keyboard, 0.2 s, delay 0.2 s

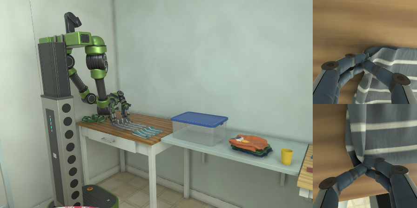R -432 579 2069, 5 100 -4, 74 -7 -67, 0, tips 0 -5 141, 12 6 144, -12 6 144. L -317 578 2201, 5 100 -4, 75 -7 -66, 0, tips 0 5 141, 12 -6 144, -12 -8 145. Base. Camera 1400, 0 20 98, 100 2 0

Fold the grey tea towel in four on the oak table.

R> d15 r22 s13 i1 L> d15 r22 s13 i1
